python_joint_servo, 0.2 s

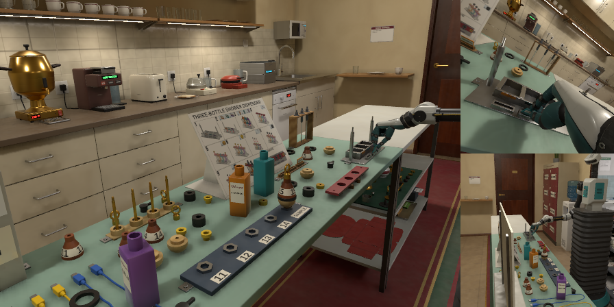R joints 2 16 84 16 -30 10, 509 -339 52, 32 9 -94, 94 -16 31, 0, tips 15 38 124, 23 50 126, 6 53 125, -10 42 56, -22 42 51. Torso joints 459. Base. Camera 136 1138 459, 59 -75 -29, -79 -61 -3
arm.servo_j([0.028, 0.280, 1.464, 0.274, -0.529, 0.171])
arm.gripper.move(0.000)
arm.move_thumb(0.015, 0.038, 0.124)
arm.move_index(0.023, 0.050, 0.126)
arm.move_middle(0.006, 0.053, 0.125)
arm.move_ring(-0.010, 0.042, 0.056)
arm.move_little(-0.022, 0.042, 0.051)
torso.move(0.459)
base.move(0.000, 0.000, 0.000)

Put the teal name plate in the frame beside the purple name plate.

arm.servo_j([0.101, 0.277, 1.439, 0.274, -0.706, 0.160])
arm.move_thumb(0.019, 0.053, 0.119)
arm.move_index(0.022, 0.047, 0.124)
arm.move_middle(0.005, 0.048, 0.122)
arm.move_ring(-0.010, 0.042, 0.057)
arm.move_little(-0.021, 0.042, 0.051)
